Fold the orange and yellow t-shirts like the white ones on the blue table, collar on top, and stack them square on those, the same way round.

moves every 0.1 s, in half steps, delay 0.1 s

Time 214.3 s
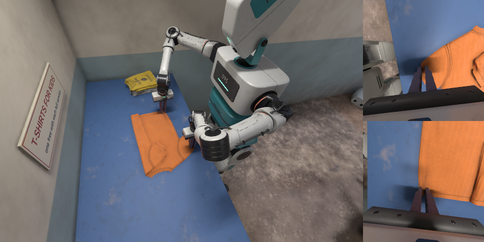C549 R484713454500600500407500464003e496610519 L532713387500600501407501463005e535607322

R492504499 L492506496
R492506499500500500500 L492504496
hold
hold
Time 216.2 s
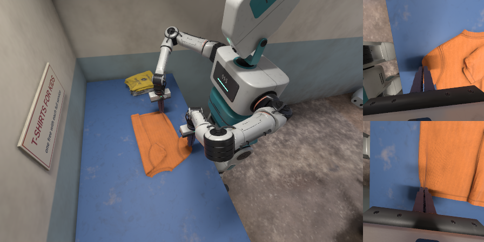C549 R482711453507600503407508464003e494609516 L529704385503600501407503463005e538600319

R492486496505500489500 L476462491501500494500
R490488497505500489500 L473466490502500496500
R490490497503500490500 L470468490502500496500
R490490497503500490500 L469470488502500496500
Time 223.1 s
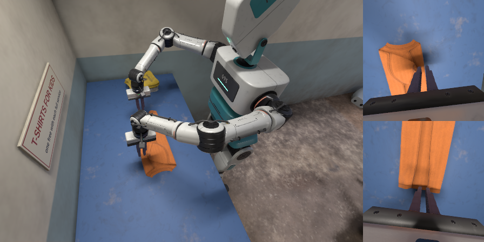C549 R450699441500600500407500464014e488604500 L464694360492600497408492463013e532604328

hold
hold
R500500500500506500500 L505500511501498502500
R497500500500512500500 L512498523504494505500
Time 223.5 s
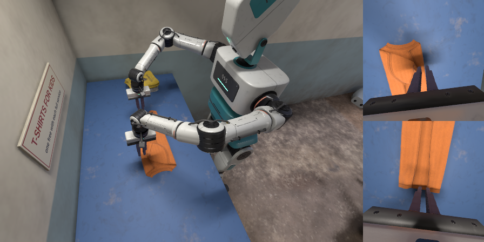C549 R450699441500600500406500465014e488604500 L465694361492600497408492462013e532603328

R496498498500514500500 L517498530504492505500
R496498498500516500500 L518498531504492505505
R496500498500518500500 L519498536506490505500
R497500500500520500505 L518496539506488505500
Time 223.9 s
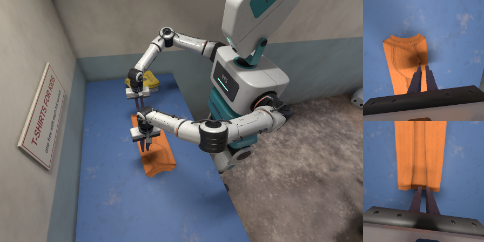C549 R449699440500600500403500477014e487604499 L469693369488599500411489456013e533601326

R496498498500522500500 L519498543506488505500
R494498499500524500500 L520498547508488507508e501482504
R493500498500524500500 L520498547508488507500e501484504
R493500498500524500500 L519498550508486507500e497488510
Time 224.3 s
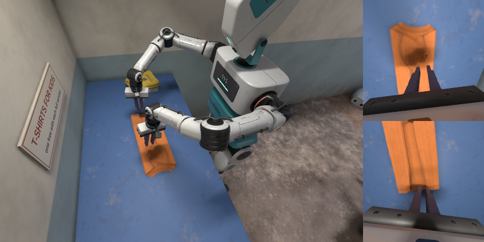C549 R448699440500600500400500495019e487604498 L473693379483598504416487447023e534598327

R493500498500526500500 L519500553508486507500
R493500498500528500504 L515500554506486508505
R493500498500528500500 L513498555507484510500
R493500498500530500500 L511498556509484509500
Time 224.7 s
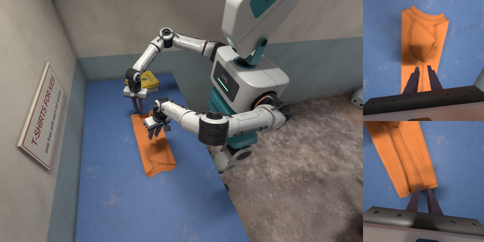C549 R447699439500600500401500513023e487604497 L476693389477597506423485438028e532597329

R493500498500530500500 L507500557509484509500
R493500498500530500500 L504500559509484509505
R492500496500530500500 L500500557510484507500
R492500496501530502504e498492487 L497500557510486507500e488500534
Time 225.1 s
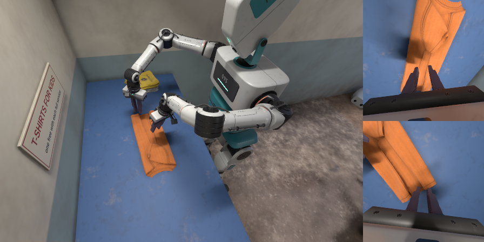C549 R445698439501600500408501539023e486605496 L477693403468594509433485427033e529597337

R492500496501530502500 L494502556510486507500e489500535
R492500496500530500500 L491504556511488505500
R490504497500530500500 L490508554511490505500
R490506497500530500500 L490508554511490505500
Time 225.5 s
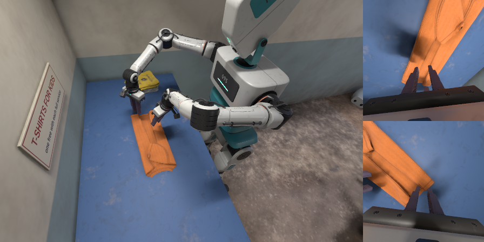C549 R443699438500600500419500559027e486604493 L475694416463592513441488420033e527599345

R492506496500528500500 L491510556511490505500
R492506496500526500500 L490512554509490506500
R492506496500526500500 L489514553509490506500e492516540
R493508498500526500500 L489512550511490505500
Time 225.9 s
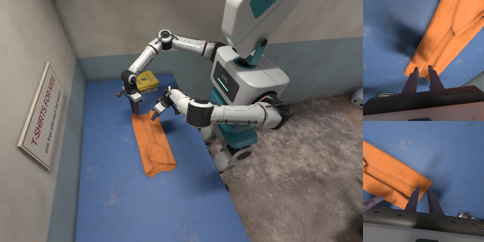C549 R442700437500600500433500575027e485605491 L473696428459590517448492415033e524603353

R493508498500524500500 L490514547508492504500
R494508495500524500505 L489514545508492504500
R492506496500522500500 L487512544508492504500
R493506498501520502500 L488512541508494504500e496532525
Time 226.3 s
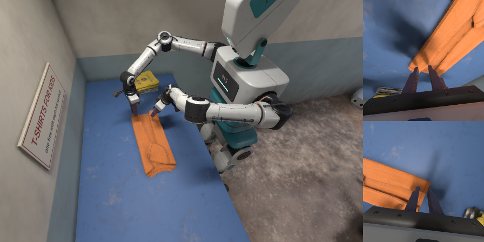C549 R440702436501600500448500586028e485606489 L470699438455587519454496411033e523609361

R493506498501518502500e501500494 L490512537507494502500e500540520
R493506498500518500500 L489512533507494502500e501536519
R493504498500516500500 L488510531505494504500e503536518
R496504498500512500500 L490508527505496504500e504538512
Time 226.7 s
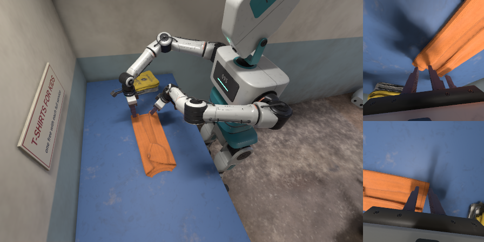C549 R439703435500600500459500591032e485607487 L468701445453586521458499409033e523615364

R499504498500508500500 L496506515e502526506
hold
hold
hold
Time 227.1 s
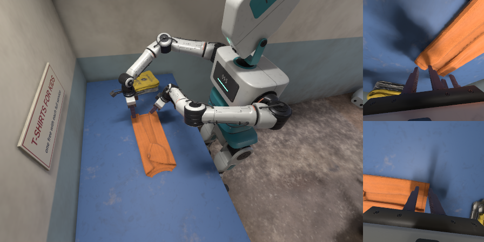C549 R438703435500600500464500593032e484607487 L467703448452585522459500409033e524620366

R500510500 L500508500
R500520500 L499518498500498500500e503522500
R499526498 L499524498e506536495
R499528498498498501500 L499526498e506534498
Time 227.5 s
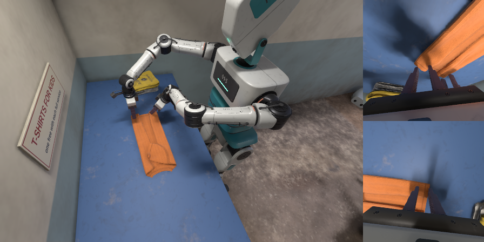C549 R438706435500600501464500593032e484608486 L467705448452585522460500409033e524622366

R500528497 L500524497e504524502
R502522499 L502520499e504522499
R499512498 L499512498
hold
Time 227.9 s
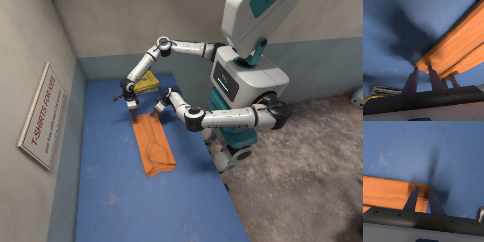C549 R438712435500600500463500593032e484612485 L467710447452585521460500408033e525629366

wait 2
L500500500
R500502500 L498502501
R500504500 L498504501
R500506500 L498506501
